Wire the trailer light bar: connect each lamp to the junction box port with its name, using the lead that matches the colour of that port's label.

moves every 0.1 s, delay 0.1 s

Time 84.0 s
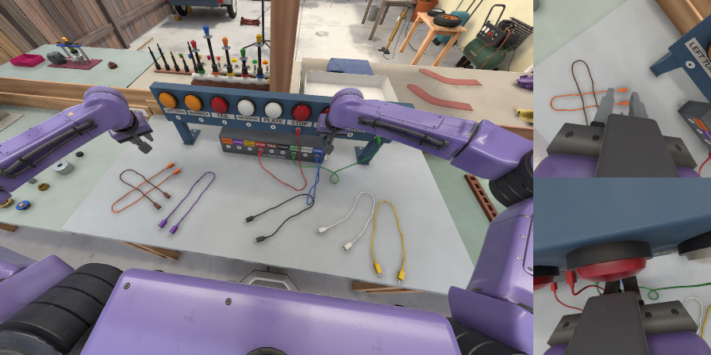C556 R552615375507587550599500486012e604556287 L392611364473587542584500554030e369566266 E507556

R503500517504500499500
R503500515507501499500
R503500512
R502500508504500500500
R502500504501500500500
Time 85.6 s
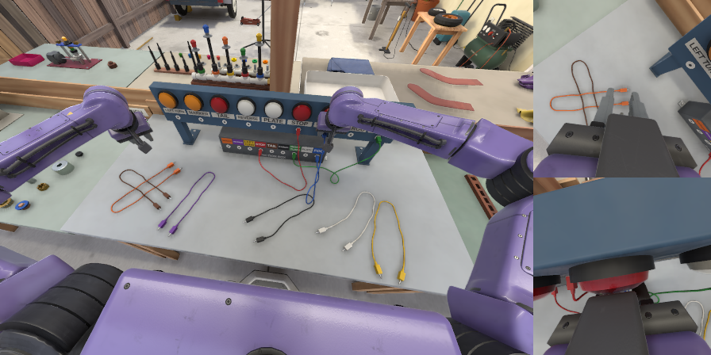C556 R553615377508586551599500485029e604557287 L392611364473587542584500554030e369566265 E507556

R496495483500488500500
R493493474500482500500e521503483
R489493468500478500500e524506480
R486493465499475500500
R482495464499474500500
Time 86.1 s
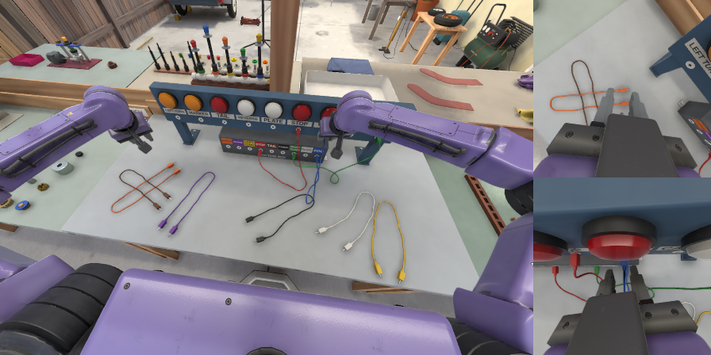C556 R550613369497586551600500505029e609557282 L392611364473587542584500554030e369566265 E507556

R479497464499474500500
R476499464500474500500
R473501463500474500500
R471503463500474501500e509509491
R469504463499474501500
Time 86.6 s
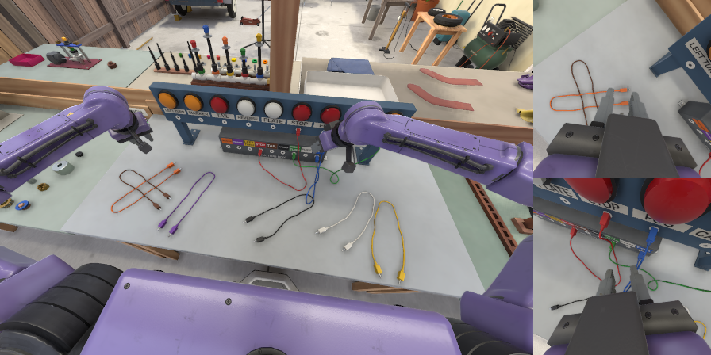C556 R542612355480586547592499540029e616559275 L392611364473587542584500554030e369566265 E507556

R467506464499474500500
R466507465499474500500
R464509465500474500500
R463510466500474500500
R462512467500474500500e495510509
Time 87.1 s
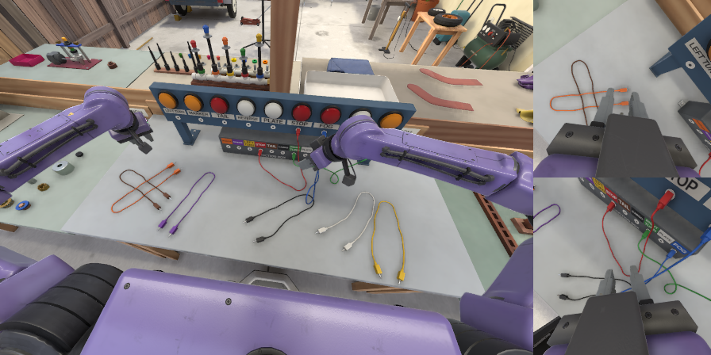C556 R528615340465586537572500569029e618562274 L392611363473587542584500554030e369566265 E507556

R463513468499474500500e492511512
R463514469499474500500e490512514
R462514470500474500500e486511517
R463515471500474500500
R463516472500474500500
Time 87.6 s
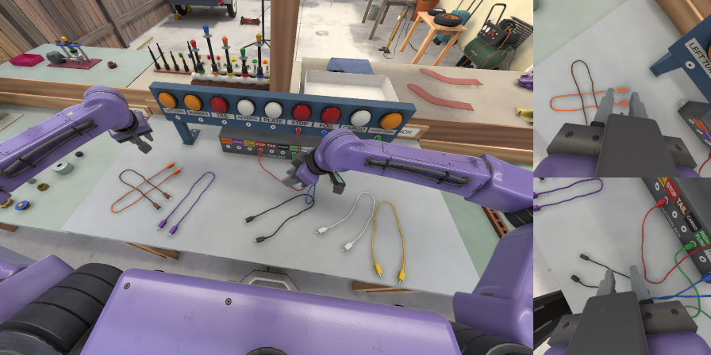C556 R514620328455586522544500590029e614565279 L392611364473587542584500554030e369566265 E507556

R465517473500474501500
R466518475500474501500
R467519477500474501500e478517519
R469519479500474500500e476517520
R471520481500475500500e476519518
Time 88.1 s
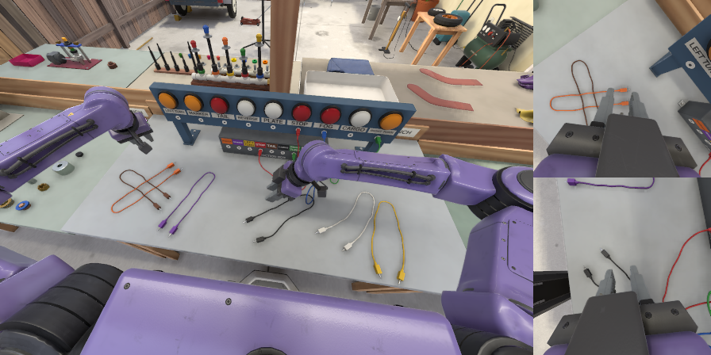C556 R500627318450586505509500600029e607570286 L392611363473587542584500554030e369566265 E507556

R473520483500475500500e475518517
R476520485500475500500e473520516
R479520486500474500500
R482520489500474500500
R485521491500474500500
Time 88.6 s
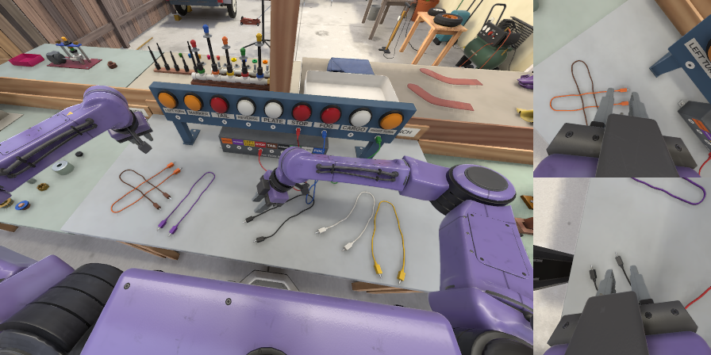C556 R490635312452587487474500597029e597577293 L392611364473587542584500554030e369566265 E507556

R489520494500476500500
R492517496500479500500
R496513498500484500500e486514504
R498508499500490500500e491510502
R499504500500495500500
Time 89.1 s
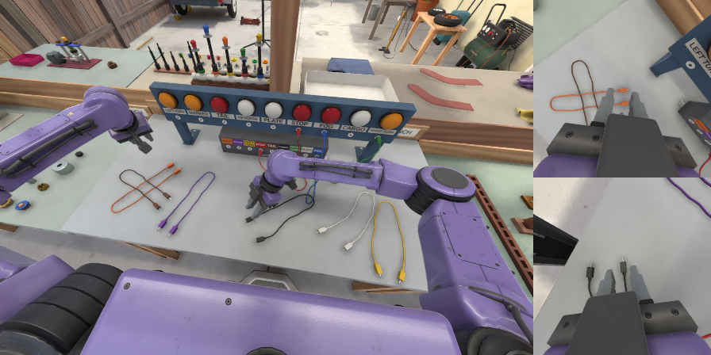C556 R486642310458586473447500585029e588583297 L392611363473587542584500554030e369566265 E507556

hold
R500500500500499500500
hold
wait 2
R497514498500506501500
R494526496500511501500
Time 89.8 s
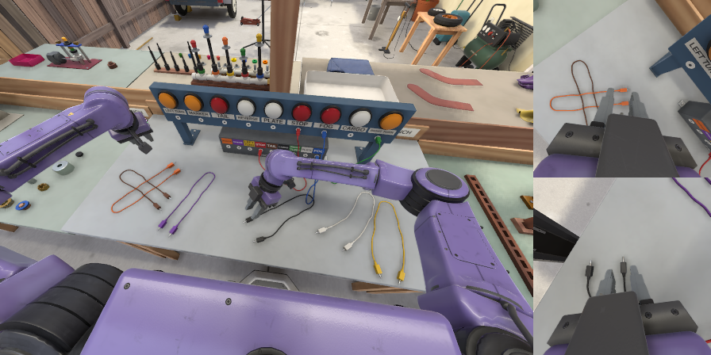C556 R486643310458586472444500583029e587585297 L392611363473587542584500554030e369566265 E507556

R494532496500512501500
R497528497500508501500
R499519499
R500511500
hold
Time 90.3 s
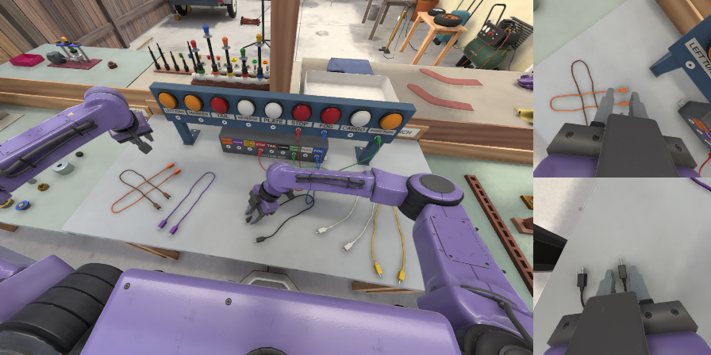C556 R484653308455586476454500589029e587589296 L392611363473587542584500554030e369566265 E507556

R500502500
hold
R500500500500500500471
hold
hold
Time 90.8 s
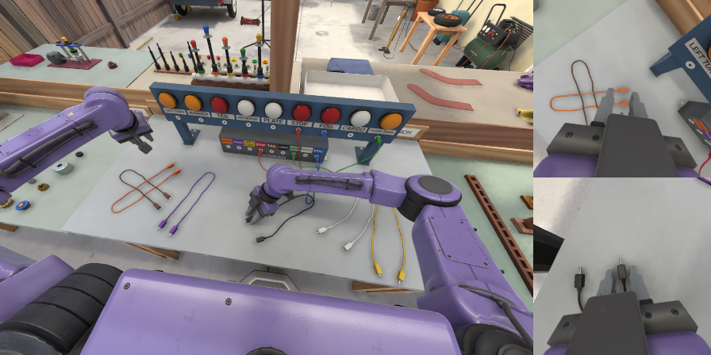C556 R484654309454586477454500589015e587589296 L392611363473587542584500554030e369566265 E507556

hold
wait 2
R501495500500504500500e503500499
R501489500500509500500e508495498
R503481502500516500500e513489497
R504476504500522500500e515482497
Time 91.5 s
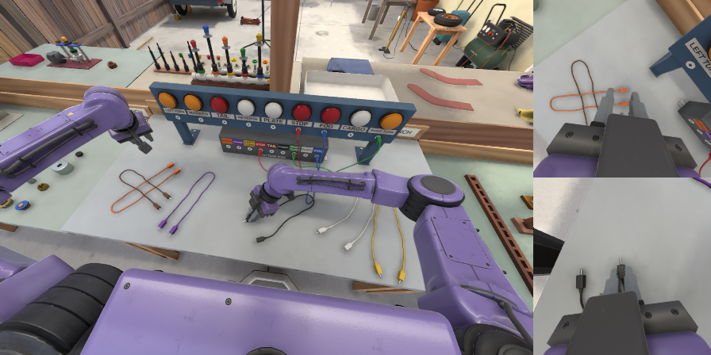C556 R484652309453586479459500591012e588589295 L392611363473587542584500554030e369566265 E507556

R506474506500525500500e517479496
R507475509500526500500e516478496
R509477512500526500500e516479495
R511479515500526500500e513482495
R513481518500527500500
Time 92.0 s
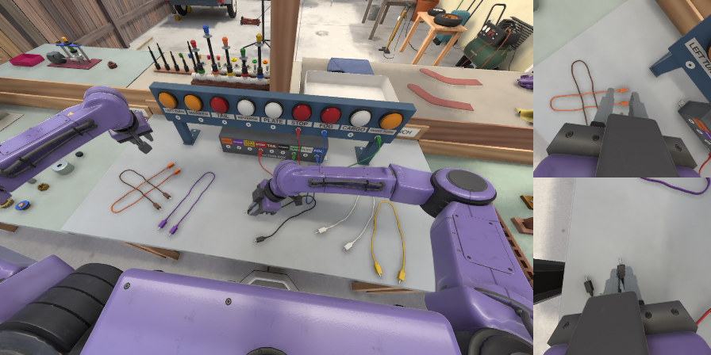C556 R487643312449586496491500600012e594581294 L392611364473587542584500554030e369566265 E507556

R514483520500527500500
R515485523500527500500
R516488525500527500500
R517490527500527500500e507488497
R517492528500527500500e505490497
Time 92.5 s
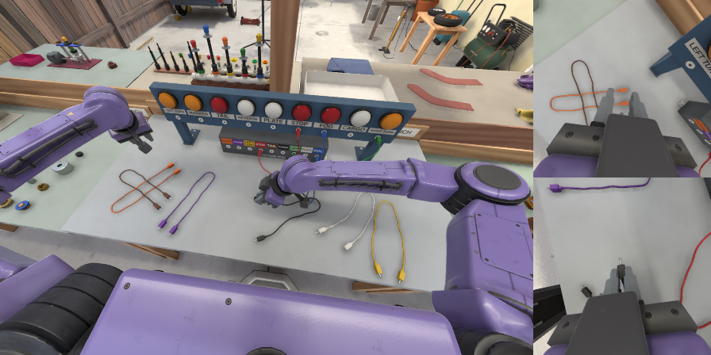C556 R493637320451586514528500596012e599574292 L392611364473587542584500554030e369566265 E507556

R518493529500527500500e505492497
R519494531500527500500e503492498
R519497532500527500500e499493500
R519498533500527500500e498494501
R518500534500526500500e495495503
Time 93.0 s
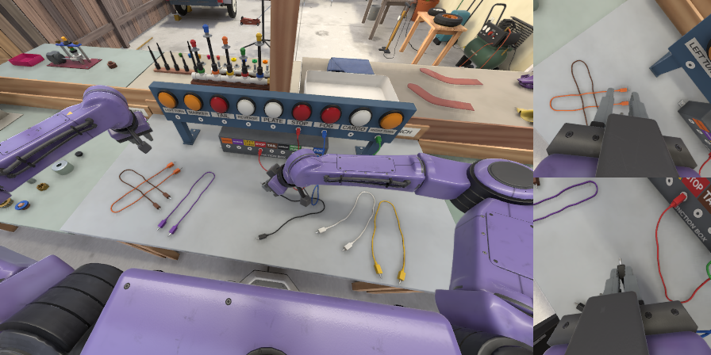C556 R500634332459586531561500580012e601570291 L392611364473587542584500554030e369565265 E507556

R518502535500526500500e494497504
R518504535500527500500e492497505
R518505534500527499500e488498507
R516506533500527499500
R515507531500527499500
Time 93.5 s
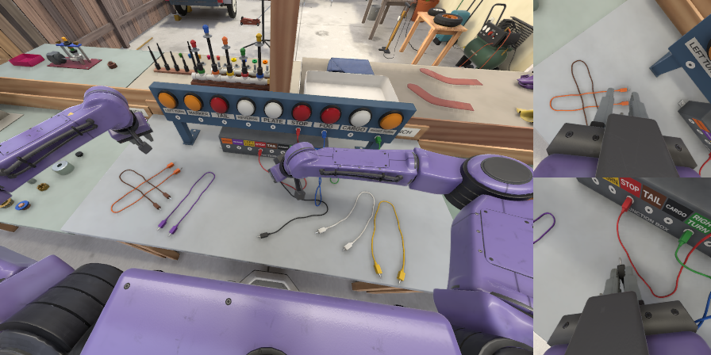C556 R506635346473586543585500553012e598569292 L392611363473587542584500554030e369566265 E507556

R514509530500527500500
R513510529500527500500
R512511530500527500500e479503510
R511512531500526500500e476508511
R510513533500526500500
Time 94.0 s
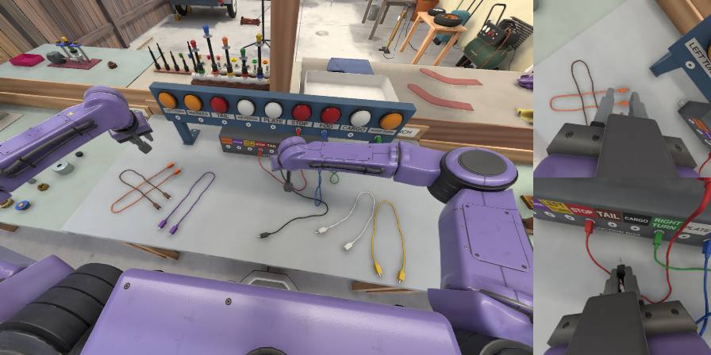C556 R512639358491587549598500518012e591569296 L392611363473587542584500554030e369566265 E507556

R508513534501526500500
R506512529501522500500
R504509522501517500500
R502506513
R502503506
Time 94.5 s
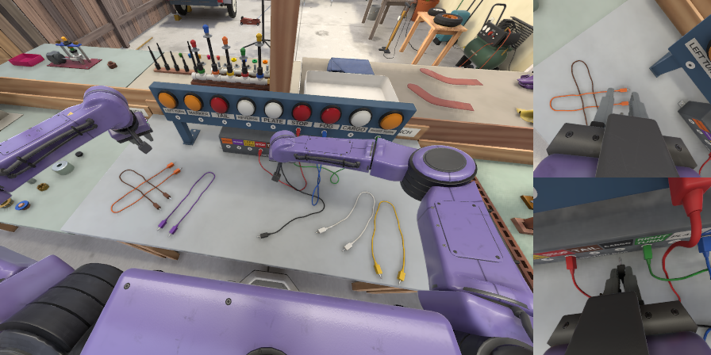C556 R515644370506587550599500488012e581572300 L392611363473587542584500554030e369566265 E507556

hold
hold
hold
hold
R500500504501501500500
R501500507
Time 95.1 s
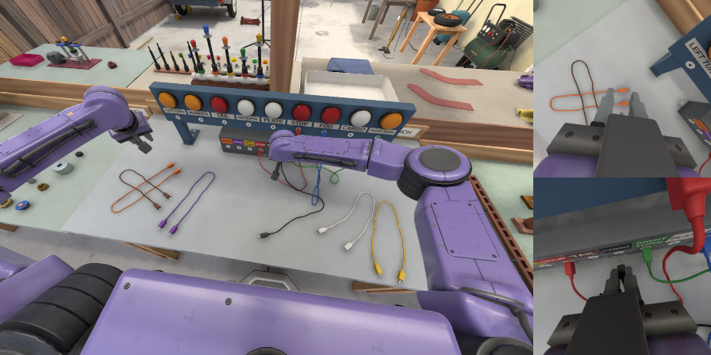C556 R515644371507586550599500486012e579572300 L392611363473587542584500554030e369566265 E507556

R501500509
R501500509501500499500
R501500510
R502500510e497504500
Re499504500
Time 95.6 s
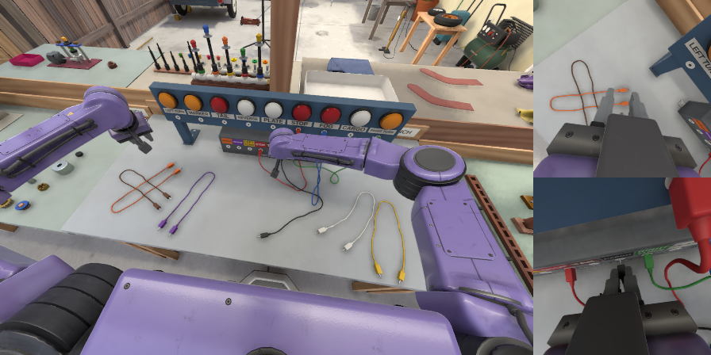C556 R515645374508586550599499485012e577572301 L392611364473587542584500554030e369566265 E507556

hold
R501500505
hold
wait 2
R502500509
R503500514500500501500
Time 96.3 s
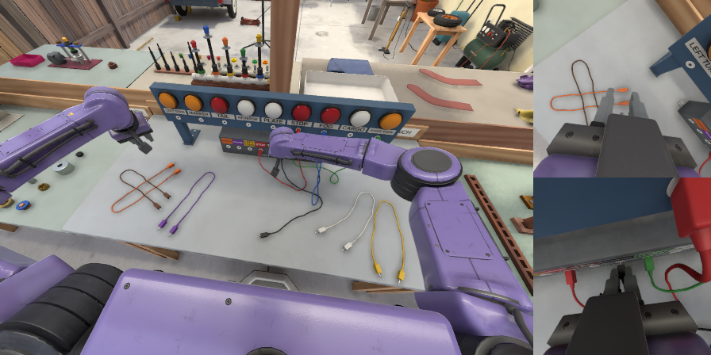C556 R515645375508586550599499485012e577574302 L392611364473587542584500554030e369566266 E507556

R503500517502500500500
R503500517504500500500
R503501515507500499500
R502500512
R502500508504500500500
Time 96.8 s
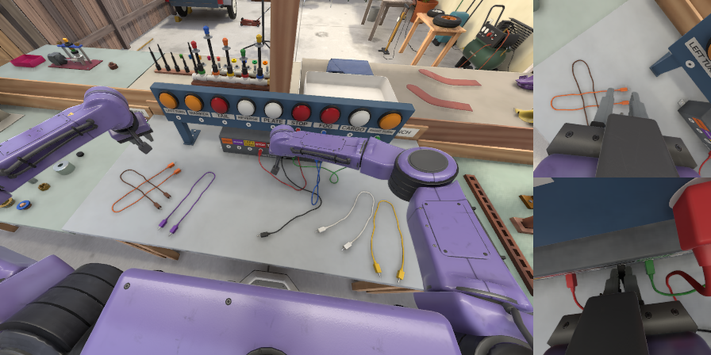C556 R515645378508586550599500485012e575574303 L392611364473586542584500554030e369566267 E507556

R501500504501500500500
R501500503500500500500
hold
hold
hold
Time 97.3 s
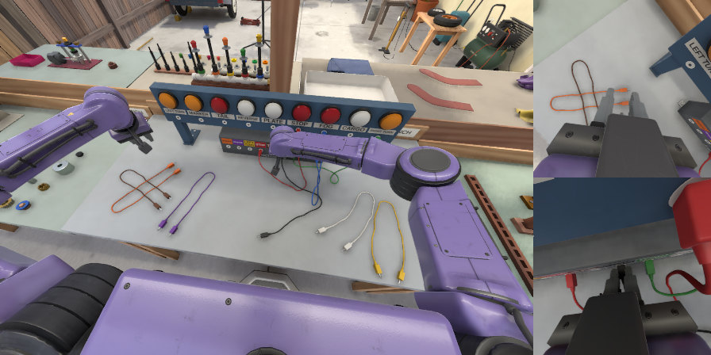C556 R515645377508586550599500485012e576573302 L392611364473587542584500554030e369566266 E507556

hold
R500500504501500500517
hold
R500500502
hold
R500496495500497500500
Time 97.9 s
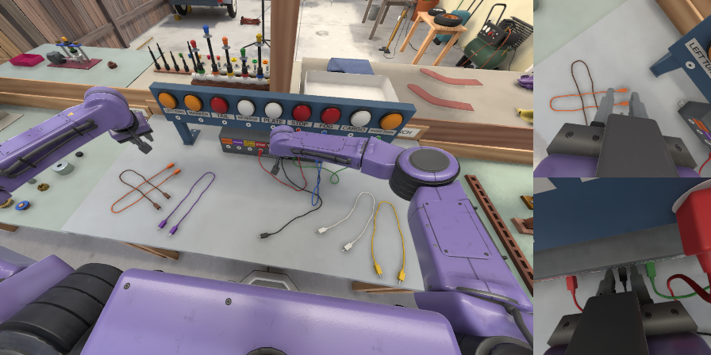C556 R515645377508586551599500485029e576573301 L392611363473587542584500554030e369566265 E507556

R499493490500493500500e513498497
R498487481500488500500e523496494
R497482471500482500500
R495479463500478500500
R494479458499475500500
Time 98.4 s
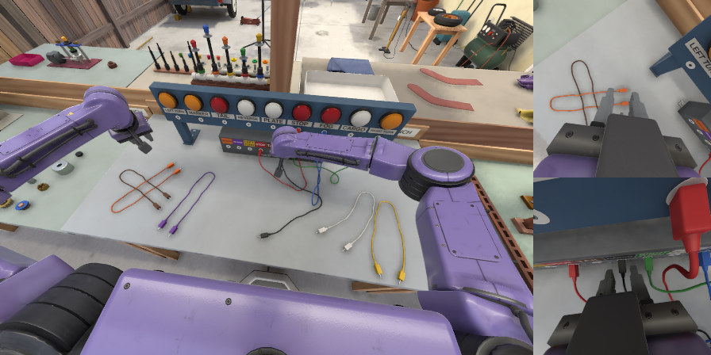C556 R515642372503586552600500496029e582572300 L392611363473587542584500554030e369566265 E507556

R493480457499474500500
R492482457499474500500e531492485
R492484456499474500500e531497484
R491487454499474500500
R491488452499474500500
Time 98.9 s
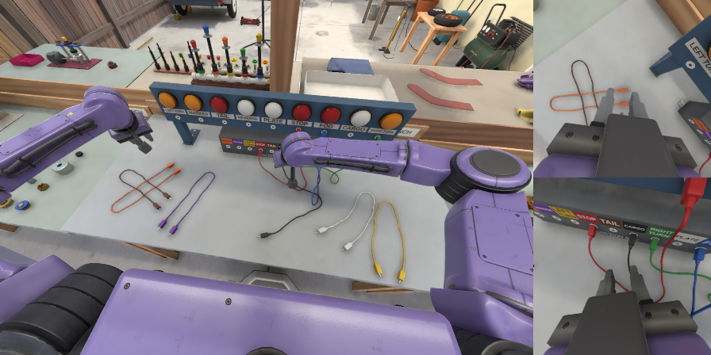C556 R512634356485586549596499530029e595567294 L392611363473587542584500554030e369566265 E507556

R490491449499473500500
R490493448499473500500e522499485
R489495447499474500500e520502486
R489497447499474500500
R489499447500474500500
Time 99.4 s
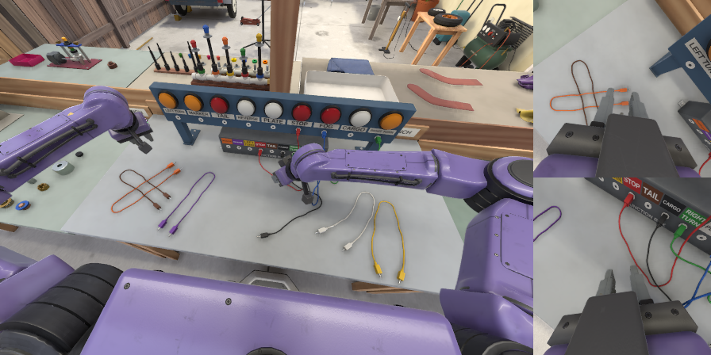C556 R509630337469586540579500561029e604567288 L392611364473587542584500554030e369566265 E507556

R489501448500474500500
R490503449499474500500e511506491
R490505451499474500500
R490507454499474500500
R491509457499474500500
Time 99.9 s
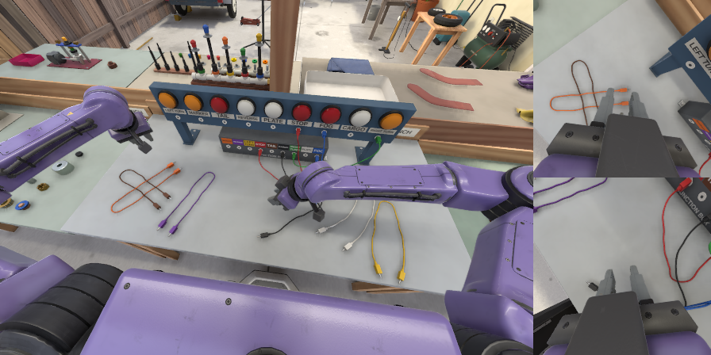C556 R505630316457586527553500585029e609568285 L392611364473587542584500554030e369566265 E507556

R491511460500474500500
R492513464500474500500e501513500
R493515469500474500500
R494517474499474500500
R496518479499474500500
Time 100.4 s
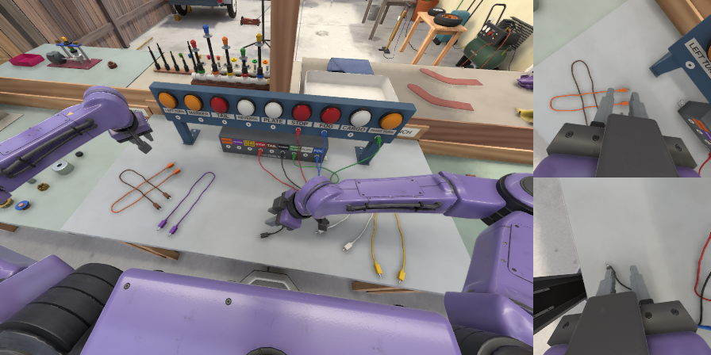C556 R501635301451586510520500598029e610572284 L392611364473587542584500554030e369566265 E507556

R497518484500475500500
R498518490500478500500
R498514494500483500500e496513503
R499509498500489500500e497510502
hold
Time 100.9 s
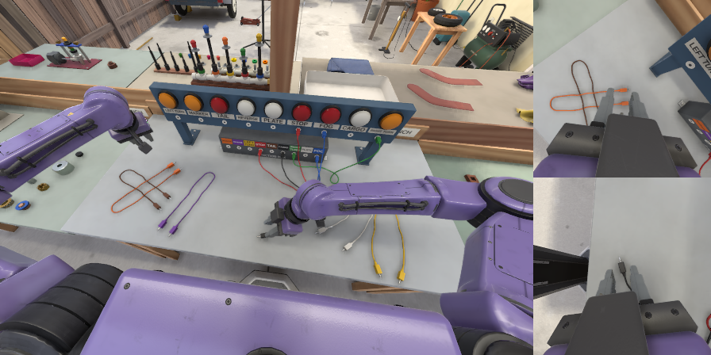C556 R500642295450587494488500599029e608576285 L392611363473587542584500554030e369566265 E507556

R500502500
hold
hold
hold
R497514499500498501500
R494527499500497501500
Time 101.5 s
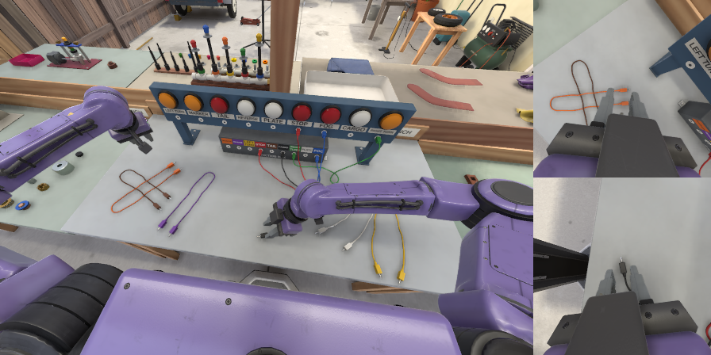C556 R500643295451587492483500599029e608578285 L392611363473587542584500554030e369566265 E507556

R494532499500497501500
R497528499
R499518500500499500500
R500511499
hold
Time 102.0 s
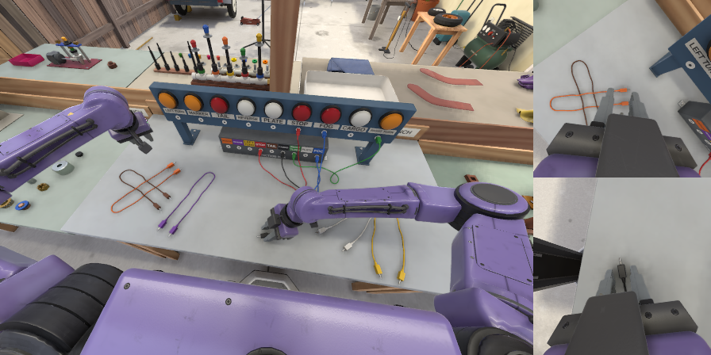C556 R498653294450586490480500598029e606583286 L392611363473587542584500554030e369566265 E507556

R500502500
hold
R500500500500500500471
hold
hold
